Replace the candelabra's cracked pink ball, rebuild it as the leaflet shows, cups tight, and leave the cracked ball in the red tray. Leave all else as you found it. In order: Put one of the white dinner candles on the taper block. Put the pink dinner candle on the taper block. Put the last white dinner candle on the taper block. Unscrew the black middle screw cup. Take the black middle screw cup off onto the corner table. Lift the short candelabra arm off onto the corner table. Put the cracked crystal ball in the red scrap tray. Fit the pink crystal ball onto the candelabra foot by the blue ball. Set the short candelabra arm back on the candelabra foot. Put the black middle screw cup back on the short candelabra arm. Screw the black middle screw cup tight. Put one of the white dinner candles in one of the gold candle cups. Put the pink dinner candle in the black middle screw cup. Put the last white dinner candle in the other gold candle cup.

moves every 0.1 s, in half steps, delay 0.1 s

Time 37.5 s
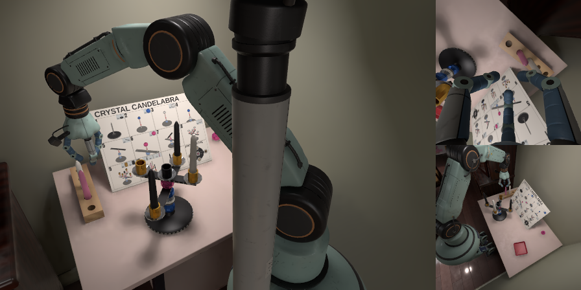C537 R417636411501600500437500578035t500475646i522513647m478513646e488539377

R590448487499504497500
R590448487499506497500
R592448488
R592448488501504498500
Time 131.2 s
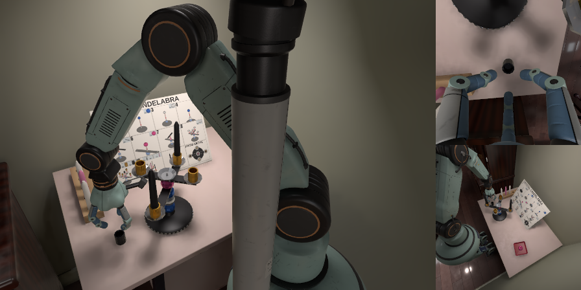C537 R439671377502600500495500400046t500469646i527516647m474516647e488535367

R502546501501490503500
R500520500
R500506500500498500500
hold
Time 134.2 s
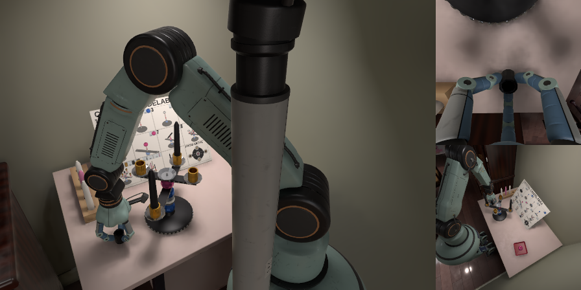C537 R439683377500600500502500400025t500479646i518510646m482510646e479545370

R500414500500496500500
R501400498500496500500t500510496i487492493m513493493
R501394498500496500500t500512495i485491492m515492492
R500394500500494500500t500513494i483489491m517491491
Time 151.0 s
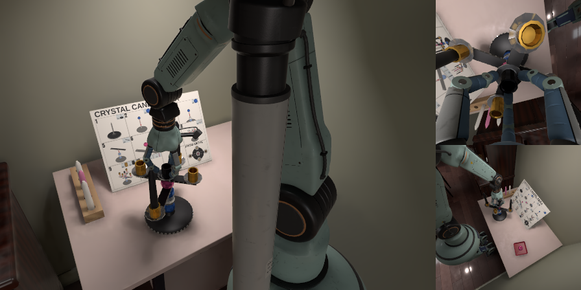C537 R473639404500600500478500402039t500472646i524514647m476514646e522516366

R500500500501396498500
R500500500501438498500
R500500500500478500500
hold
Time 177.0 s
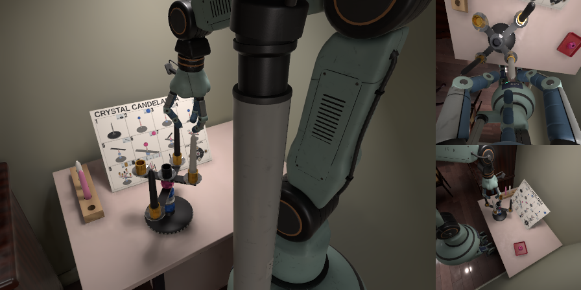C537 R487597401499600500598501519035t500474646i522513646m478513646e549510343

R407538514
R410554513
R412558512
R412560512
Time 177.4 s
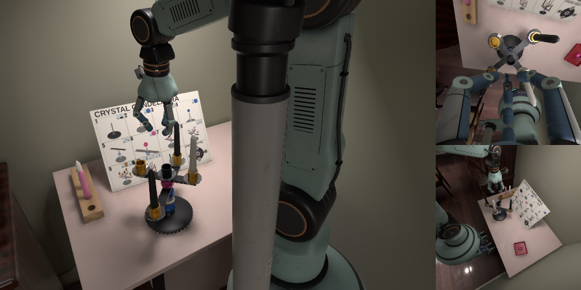C537 R468605404500600499598500519035t500474646i522513646m478513646e536511355

R410562513
R410564513
R412562514
R412562514
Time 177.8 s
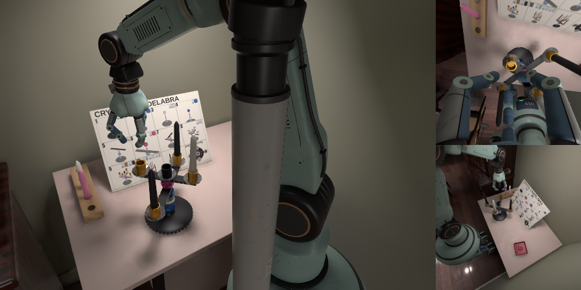C537 R448618406500600499598500519035t500474646i522513646m478513646e518517366

R412562512
R414560512502500501500
R412560514
R412562514
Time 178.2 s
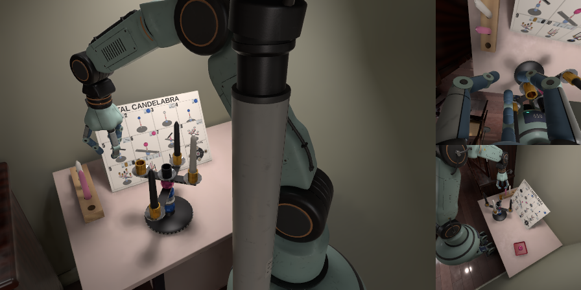C537 R429630409500600500598500519035t500474646i522513646m478513646e501528373

R413562514
R416560513
R423554511
R441540508
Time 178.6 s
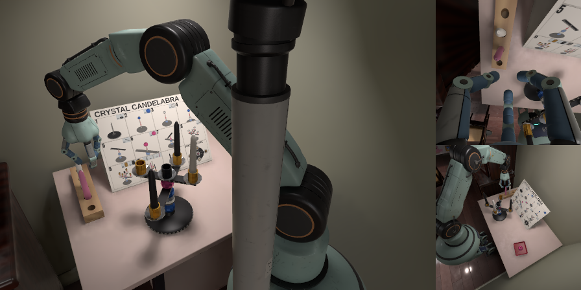C537 R411643412501600500598499519035t500474646i522513646m478513646e484544378

R462528507
R482514505
hold
hold
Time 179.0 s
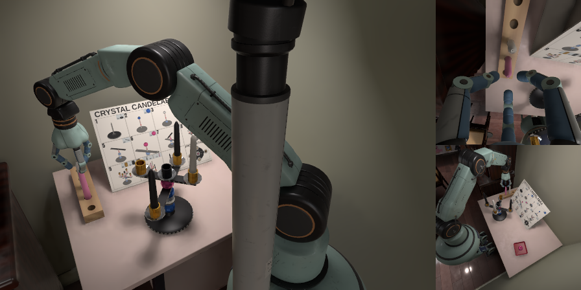C537 R403648413500600500598500519035t500474646i522513646m478513646e477553380

R500498500500498500500
hold
R500500500500500500500
R502504501t500503500i498499500m502499500
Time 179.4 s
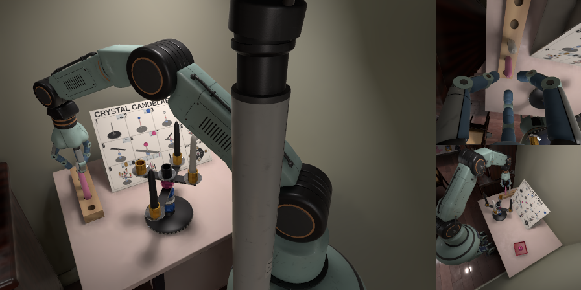C537 R403648413500600500598500520035t500474646i522513646m478513646e477553380

R500514500t500506498i491495497m508495497
R500528500t500502500i498499500m502499500
R500546500t500508497i489494495m511494495
R499560502t500498501i502501501m498501501
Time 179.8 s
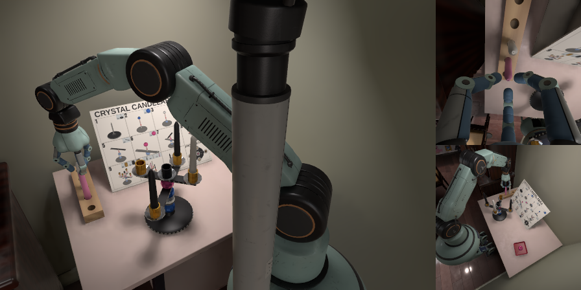C537 R403653413500600500598500519025t500478645i517510645m482510645e476555380

R500564500t500506498i492495497m508496497
R498560499t500496502i506504503m494504503
R500548500
R500532500
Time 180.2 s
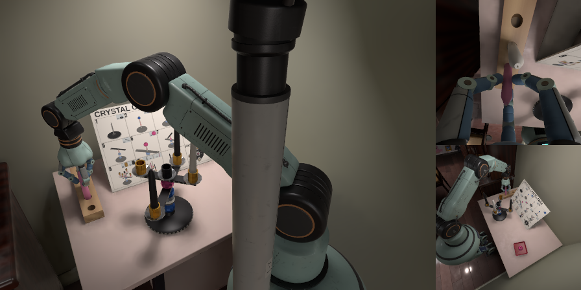C537 R403666413500600500598500519021t500480645i515509645m484509645e473561382

R500516500
hold
hold
hold
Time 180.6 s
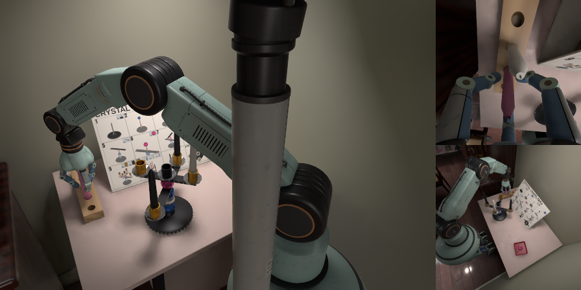C537 R403669413500600500598500519030t500477646i520512646m480512646e472563382

hold
hold
hold
Rt500508500i493496500m507496500
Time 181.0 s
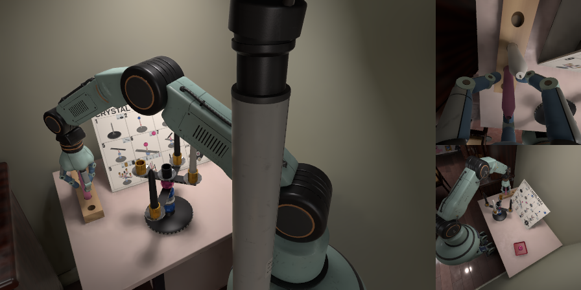C537 R403669413500600500598500519030t500477646i520512646m480512646e472563382

Rt500504499i495497498m505497498
Rt500501500i499499500m501499500
Rt500504500i496498500m503498500
Rt500503501i498498501m502499501
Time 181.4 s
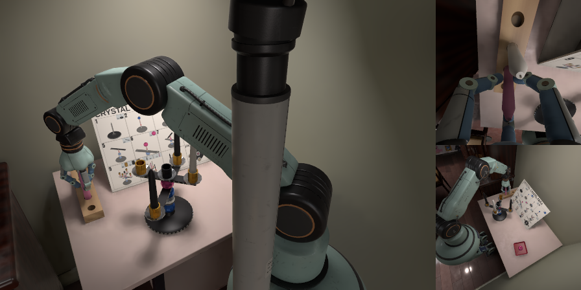C537 R403669413500600500598500519021t500481646i516509646m484509646e472563382

Rt500504500i496498500m503498500
Rt500504500i497498500m504498500
Rt500511495i486492492m513492493
Rt500520488i474485481m525485482
Rt500525483i469482474m530483474
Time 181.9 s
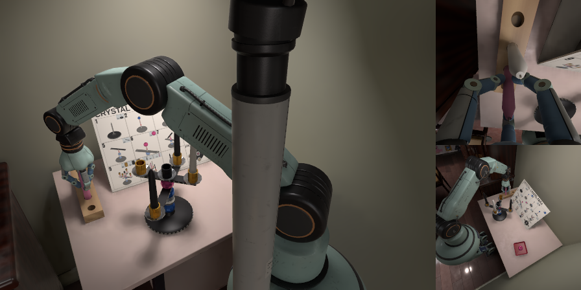C537 R403669413500600500598500519013t500486647i513507647m487508647e472563382

Rt500522486i472484478m528484478
Rt500523485i471483476m529483476
Rt500524484i469482473m531482474
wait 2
R500484500
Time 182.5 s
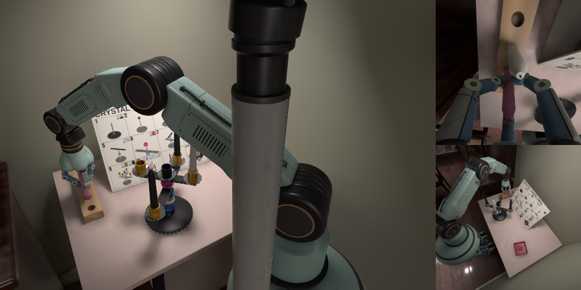C537 R403669413500600500598500519011t500487645i511507645m488507645e472563382

R500468500
R500456500
R500446500
R500434500
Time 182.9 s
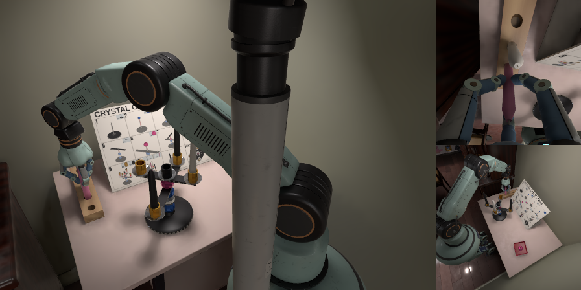C537 R403663413500600500598500519011t500487645i511507645m488507645e474560382

R502420501m532482473
R510408503
R520400504
R535406509
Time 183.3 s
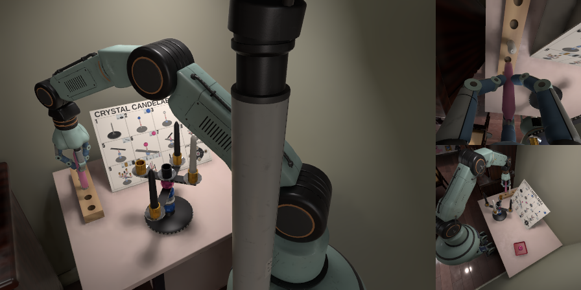C537 R404646413500600500598500519011t500487645i511507645m488507645e478552380

R552414515
R569430520
R583444523
R594456522
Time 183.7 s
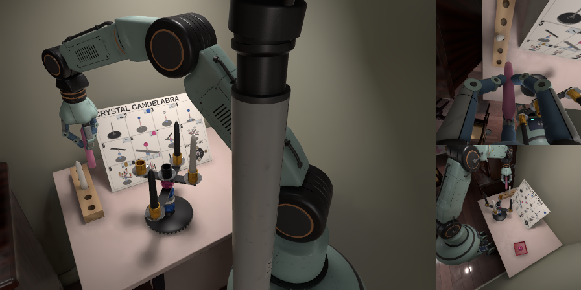C537 R415628416499600500598501519011t500487645i511507645m488507645e489539378

R597464519
R597466506
R598466496
R597466481
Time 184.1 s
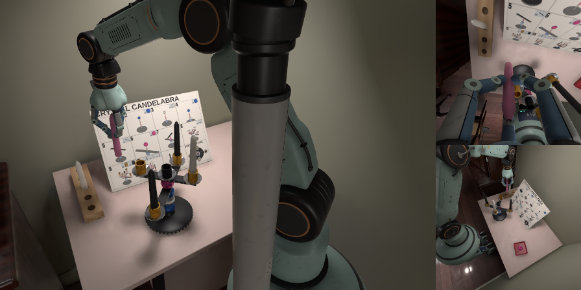C537 R435619419499600500598501519011t500487645i511507645m488507645e505526375

R593468471
R589468459
R587472452
R583484451
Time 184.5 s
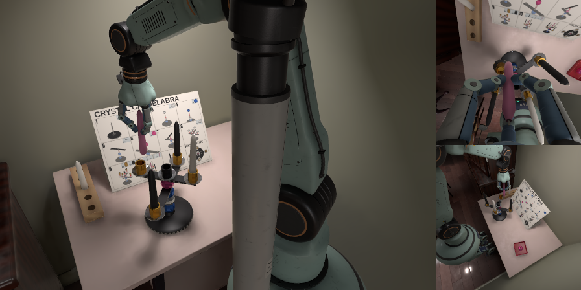C537 R456612414499600500598501519011t500487645i511507645m488507645e522516366

R575496455
R552512468
R526522485
R508518496
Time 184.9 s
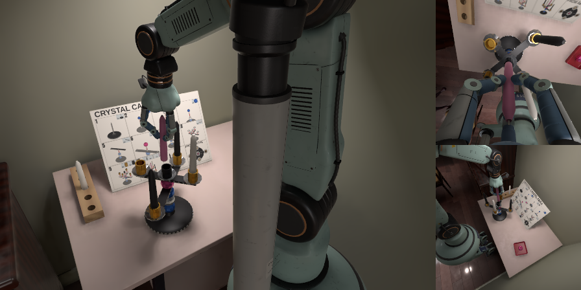C537 R472611404499600501598501519011t500487645i511507645m488507645e535511356

hold
hold
hold
R497506501499500497500
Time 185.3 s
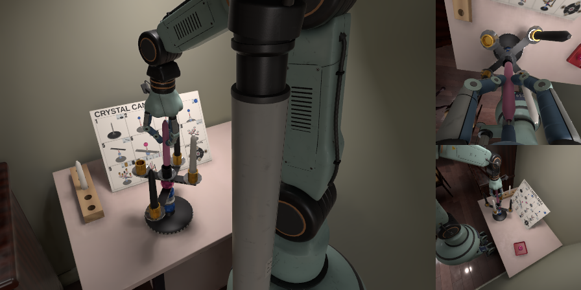C537 R473613404500600500598500519011t500487645i511507645m488507645e535511356

R496514501
R496516501498500499500
R498516499
R500520500
